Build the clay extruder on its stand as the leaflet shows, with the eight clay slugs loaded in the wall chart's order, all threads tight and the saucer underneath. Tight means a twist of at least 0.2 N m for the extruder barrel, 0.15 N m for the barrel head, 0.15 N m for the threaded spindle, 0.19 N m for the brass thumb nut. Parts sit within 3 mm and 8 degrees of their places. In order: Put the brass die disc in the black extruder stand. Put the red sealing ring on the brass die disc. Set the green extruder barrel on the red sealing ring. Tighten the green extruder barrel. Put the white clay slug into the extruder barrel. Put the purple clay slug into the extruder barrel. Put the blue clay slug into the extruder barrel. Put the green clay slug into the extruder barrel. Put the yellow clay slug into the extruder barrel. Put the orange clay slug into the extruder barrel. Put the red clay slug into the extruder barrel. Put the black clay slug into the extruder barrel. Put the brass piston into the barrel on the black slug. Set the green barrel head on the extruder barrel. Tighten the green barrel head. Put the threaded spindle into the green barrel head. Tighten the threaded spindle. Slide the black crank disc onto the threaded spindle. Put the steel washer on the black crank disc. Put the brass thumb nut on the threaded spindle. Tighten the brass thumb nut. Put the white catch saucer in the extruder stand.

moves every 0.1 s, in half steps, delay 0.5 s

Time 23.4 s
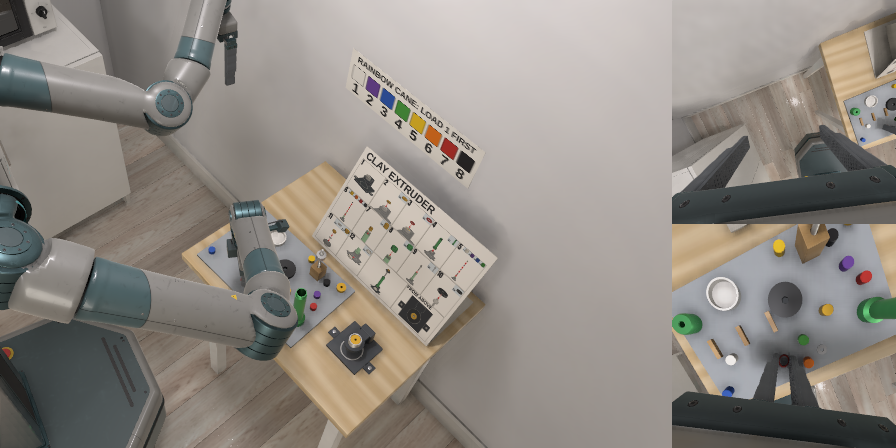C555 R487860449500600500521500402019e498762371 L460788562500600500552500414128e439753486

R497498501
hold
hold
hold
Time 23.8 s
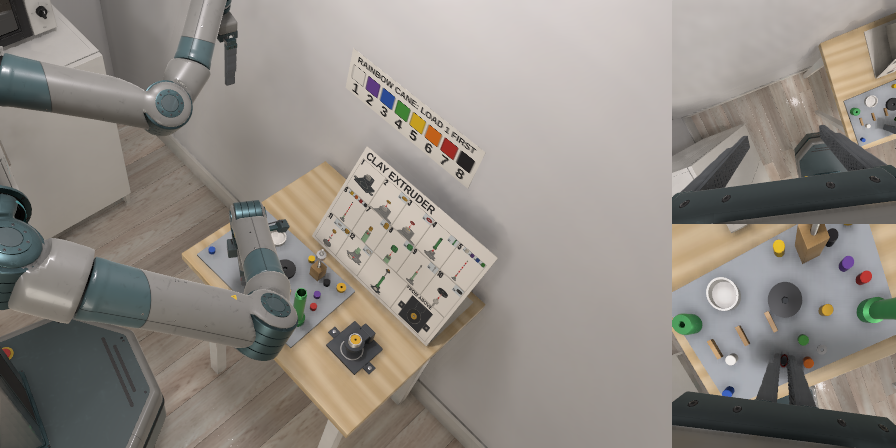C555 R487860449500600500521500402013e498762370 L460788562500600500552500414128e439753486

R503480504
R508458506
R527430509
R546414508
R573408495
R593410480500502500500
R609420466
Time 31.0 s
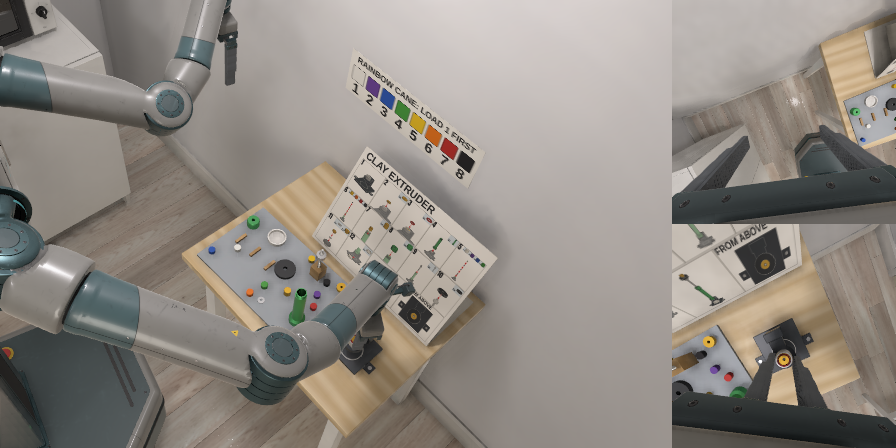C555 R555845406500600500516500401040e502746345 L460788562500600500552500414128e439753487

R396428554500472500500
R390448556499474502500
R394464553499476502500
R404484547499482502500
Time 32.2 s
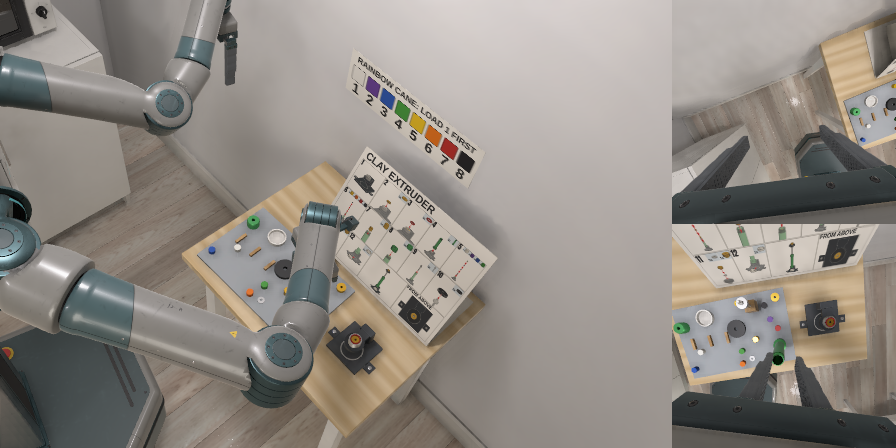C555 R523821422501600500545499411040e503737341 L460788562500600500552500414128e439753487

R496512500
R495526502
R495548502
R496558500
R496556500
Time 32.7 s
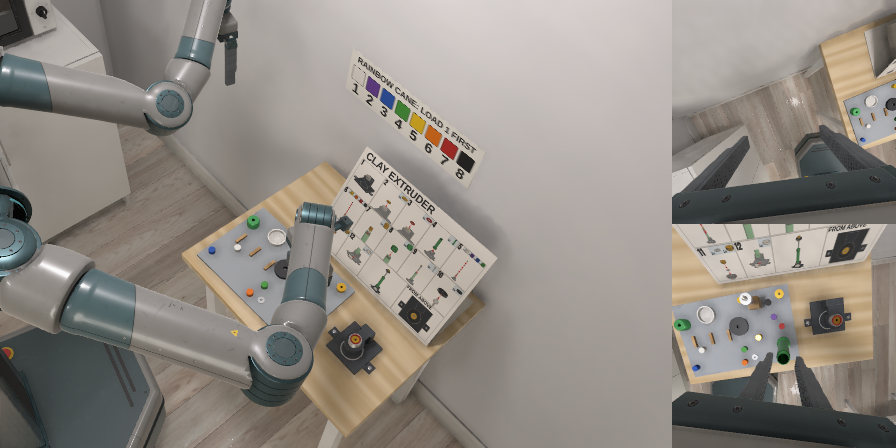C555 R521823423500600500545500411040e503738342 L460788562500600500552500414128e439753486

R497544501
R497530501
R497518501
hold
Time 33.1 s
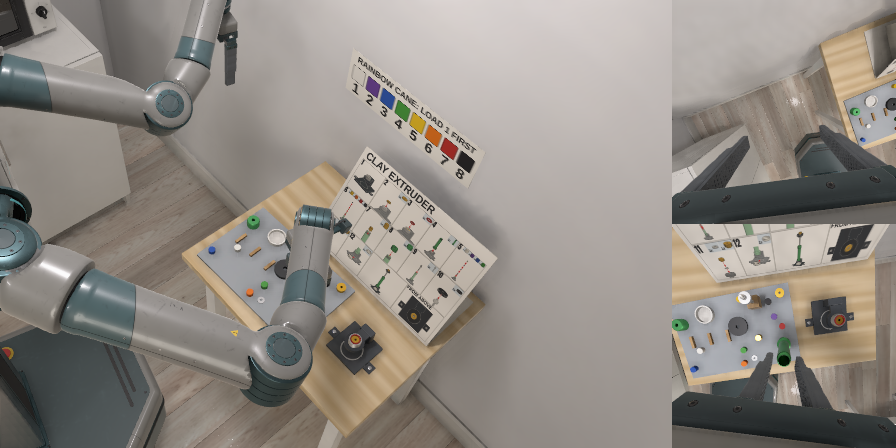C555 R521828424500600500545500411040e503741343 L460788562500600500552500414128e439753487

hold
hold
R498498499500500500482
hold
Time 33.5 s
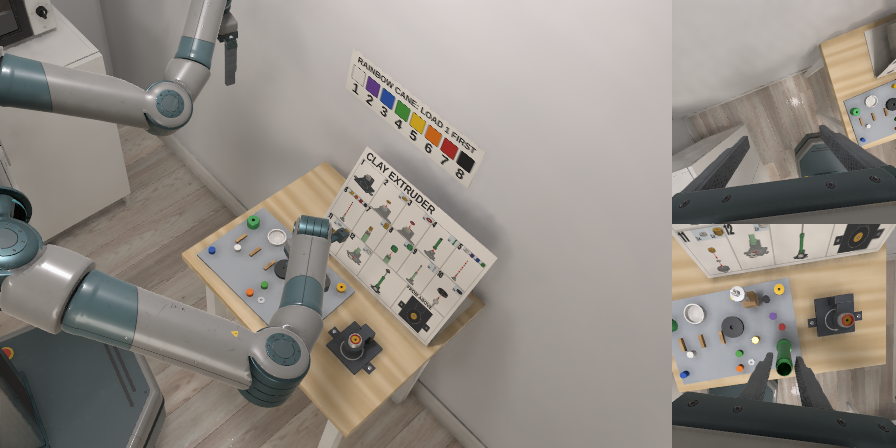C555 R521835424500600500545500411040e502744344 L460788562500600500552500414128e439753487

hold
hold
R497498501500500500494
hold
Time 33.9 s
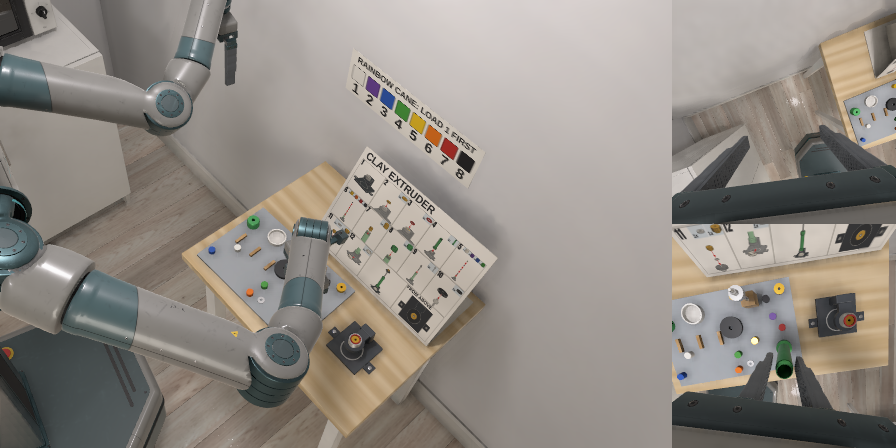C555 R520836424500600500545500411040e502745344 L460788562500600500552500414128e439753487

hold
R498478499
R503456499e505476498
R517426493e508458493
R536408487
R564404477
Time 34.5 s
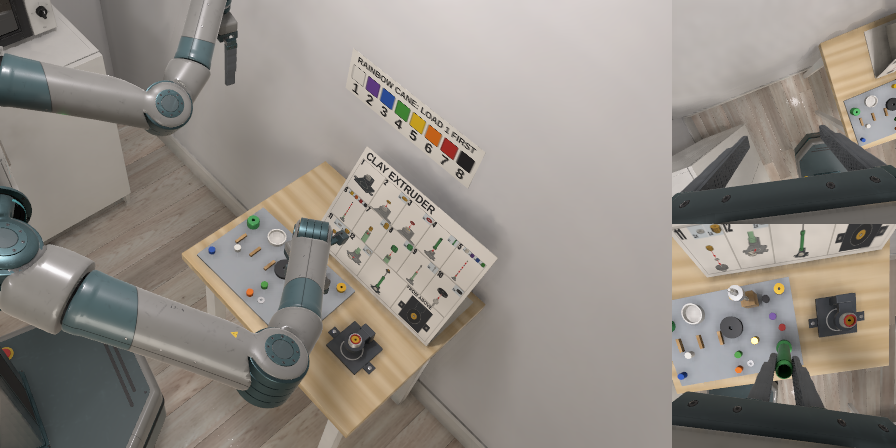C555 R521836424500600500545500411027e502745344 L460788562500600500552500414128e439753487

R590410465
R610428457
R620444454
R621464452
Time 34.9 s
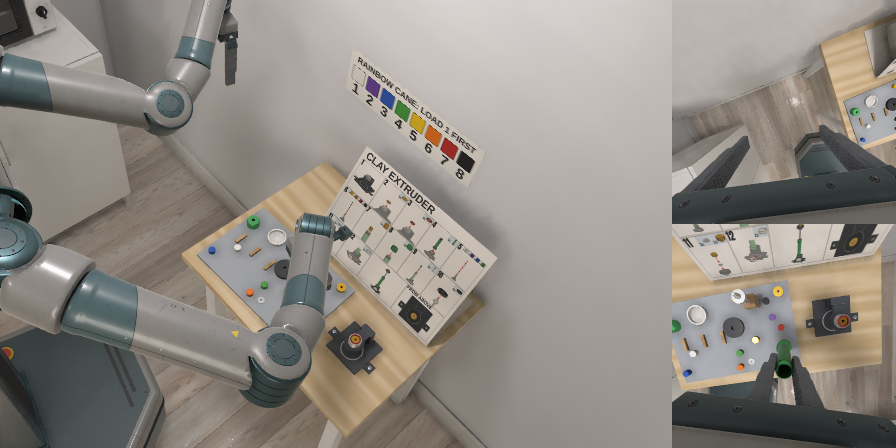C555 R523828423500600500545500411027e503739342 L460788562500600500552500414128e439753487

R615482456
R599500461
R581514470
R553522480
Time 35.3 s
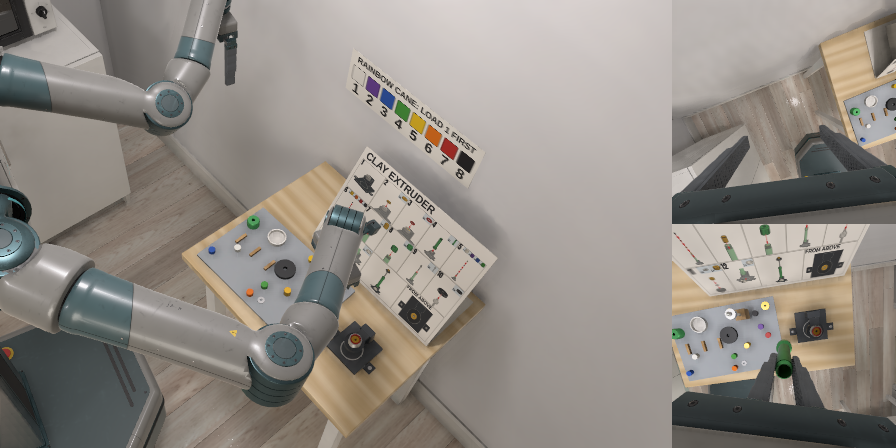C555 R539816417499600500545501411027e504733340 L460788562500600500552500414128e439753486

R531522489
R512516495499498497500
hold
hold
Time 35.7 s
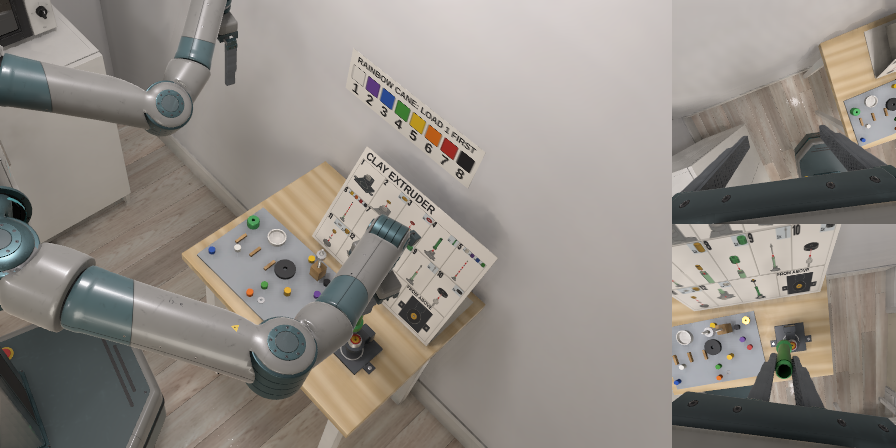C555 R556815410499600500545501411027e505732344 L460788562500600500552500414128e439753486

hold
hold
R496496500
R490498497
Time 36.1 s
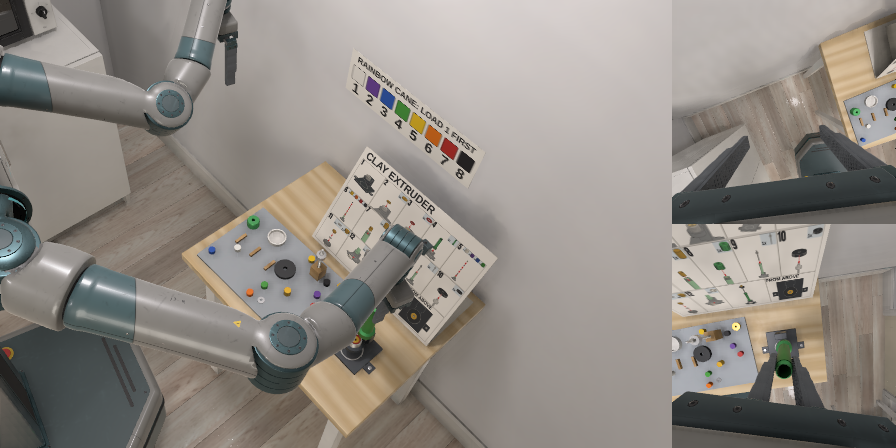C555 R560818409500600500546500411027e505734345 L460788562500600500552500414128e439753487

R487498495
R485498494
R484498496
R485500494
R485500494
R485500494
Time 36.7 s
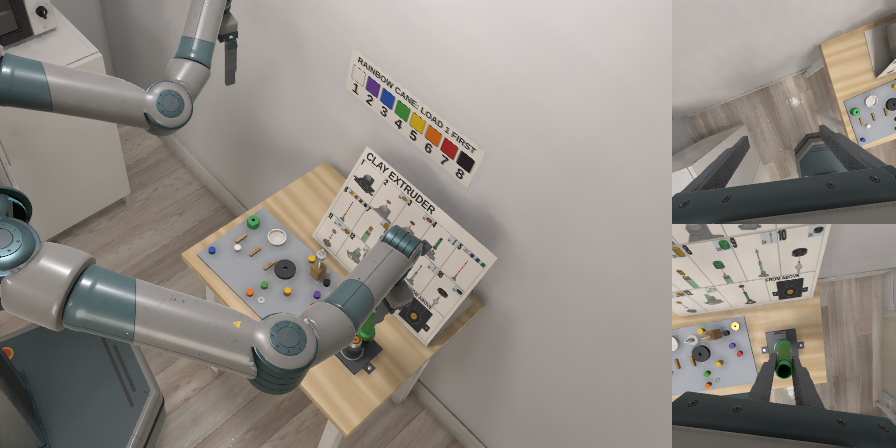C555 R560819408500600500546500411027e505734345 L460788562500600500552500414128e439753487

R485500494
R485502494
R487502495
R487504495
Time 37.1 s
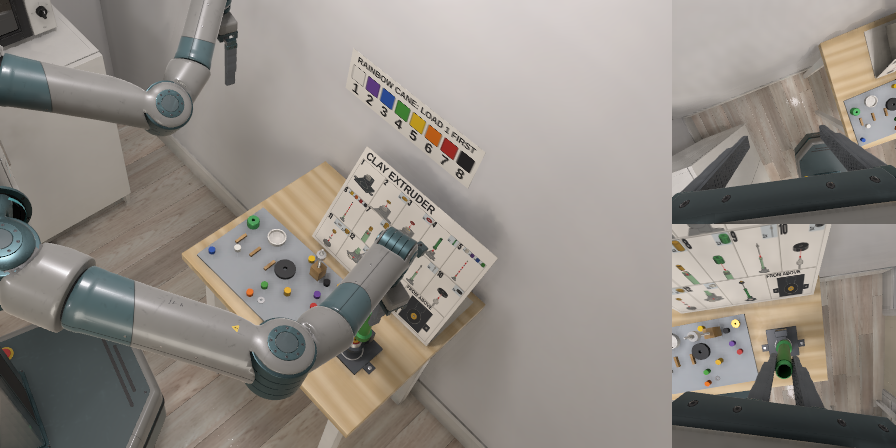C555 R558819408500600500546500411027e504734343 L460788562500600500552500414128e439753487

R488504496
R490506497
R492506498
R494508499
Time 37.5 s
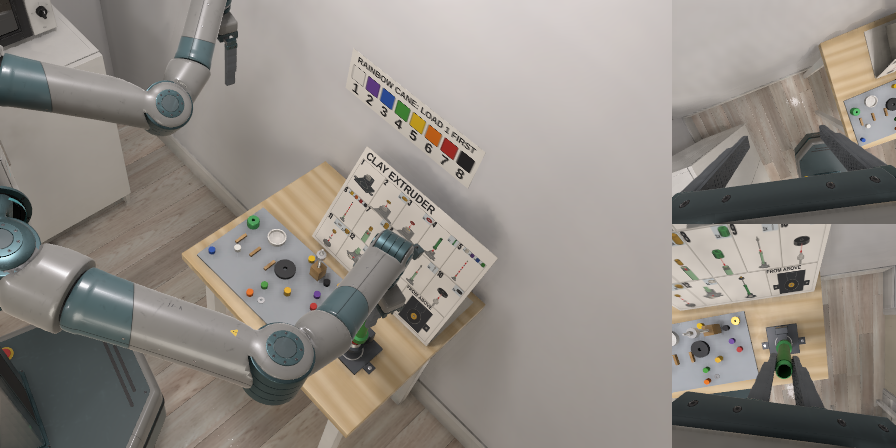C555 R556820407500600500546500411027e504735341 L460788562500600500552500414128e439753487

R496510500
R497512501
R497512501
R497510501
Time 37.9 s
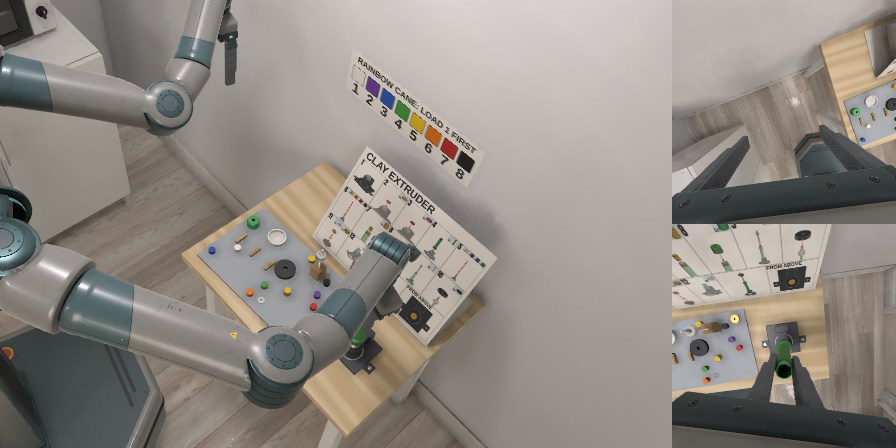C555 R555821406500600500546500411027e503735340 L460788562500600500552500414128e439753487

R497508501
R497496501
hold
hold
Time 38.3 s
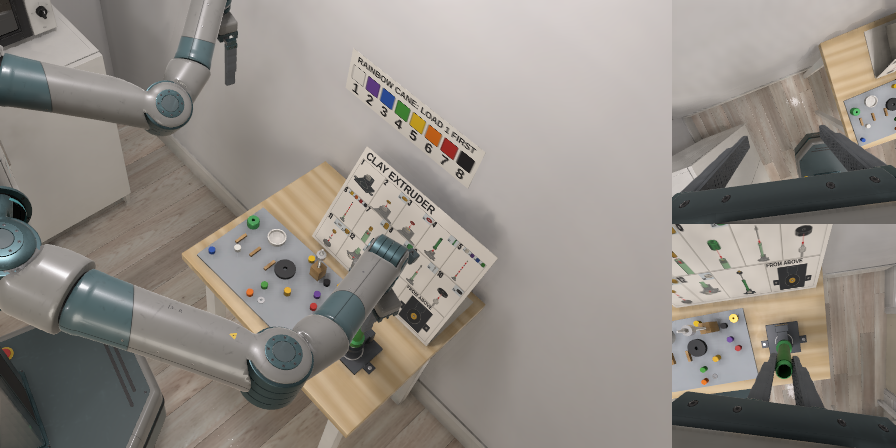C555 R555824406500600500546500411027e503736340 L460788562500600500552500414128e439753487

hold
hold
hold
R496498500
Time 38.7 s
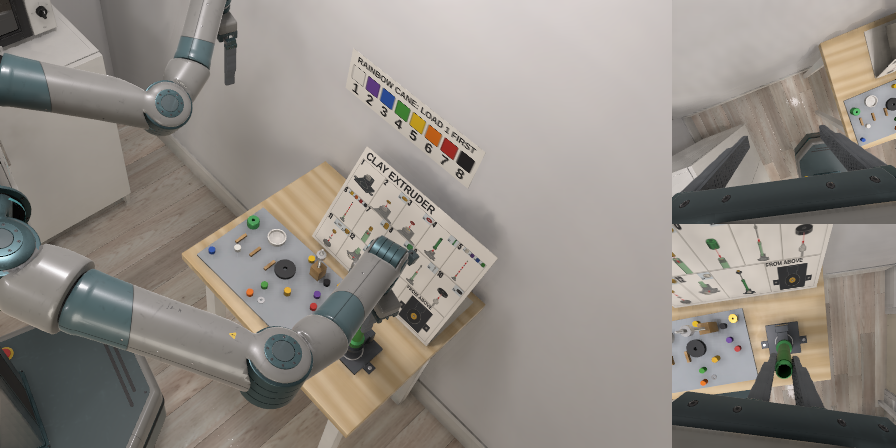C555 R555824406500600500546500411027e503736340 L460788562500600500552500414128e439753487

R496498500500508500500
R496498500500546500500
R496500500500590500500
R497500501500626500500
R497500501500642500500
R497500501500648500500
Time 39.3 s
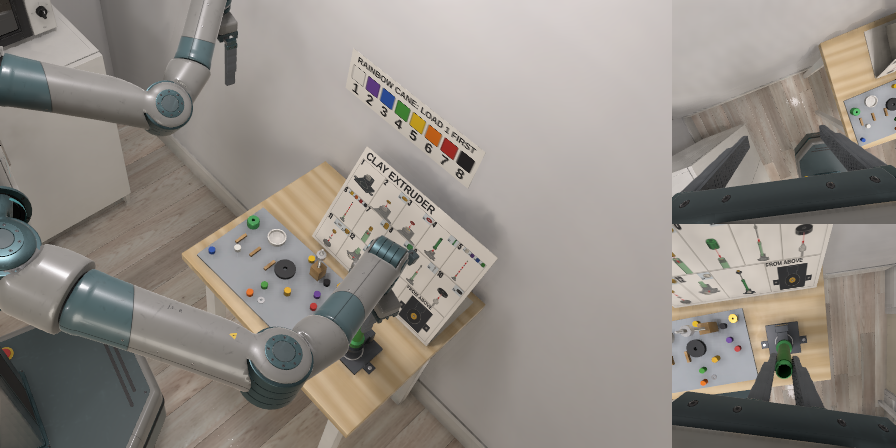C555 R555824406500600500545500411027e503736340 L460788562500600500552500414128e439753487

R497500501500650500500
R497500501498652499500
R497500501498652499500
R497500501498650499500
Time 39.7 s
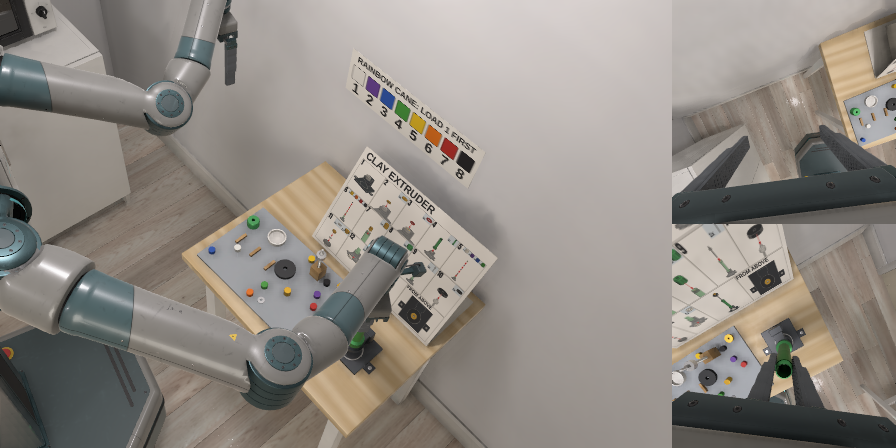C555 R555824406500600500491500400027e503737340 L460788562500600500552500414128e439753487

R497500501500650500500
R497500501500650500500e502506510
R497498501500652500500
R497498501500652500500
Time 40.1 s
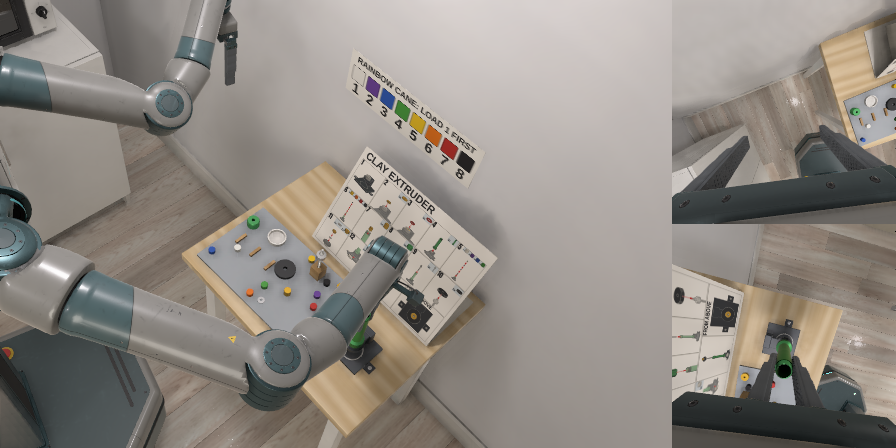C555 R555824406500600500421500439027e503739340 L460788562500600500552500414128e439753487

R497498501500652500500
R498498499500650500500
R498498499500650500500
R498498499500650500500
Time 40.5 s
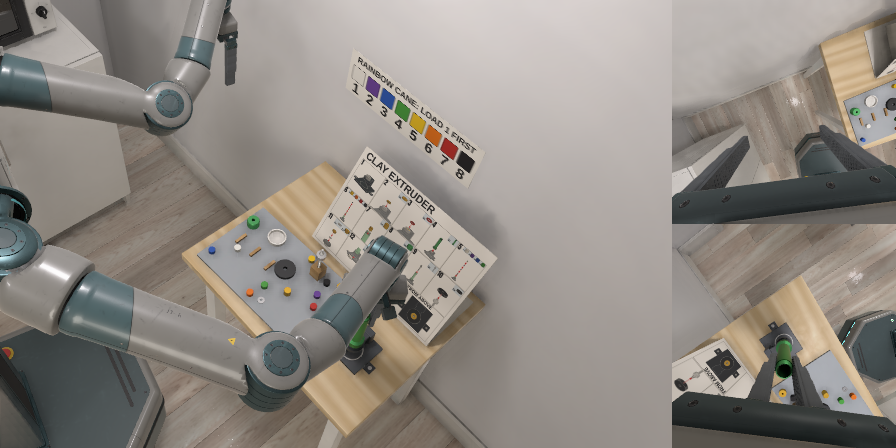C555 R555824406500600500401500517027e503740340 L460788562500600500552500414128e439753487

R498498499500650500500
R498498499500650500500
R498498499500652500500
R498498499500652500500e500510509
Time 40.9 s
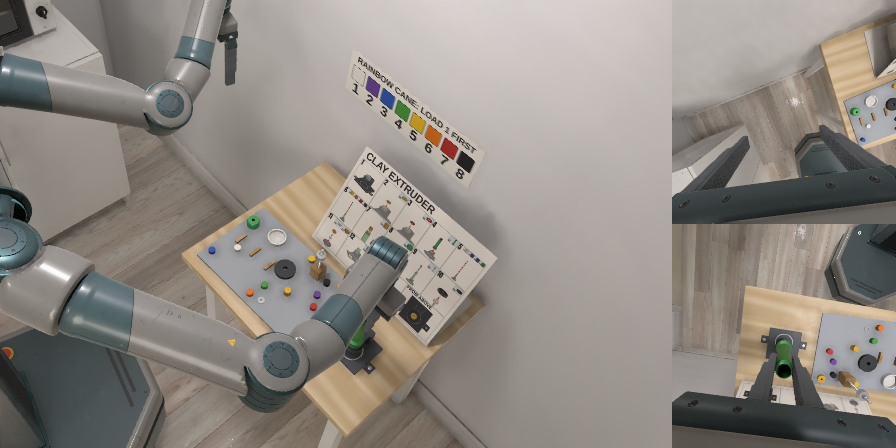C555 R555824406500600500445500584027e502741340 L460788562500600500552500414128e439753487

R496498498500652500500
R496498498500650500500
R496498500500650500500
R496498500500650500500
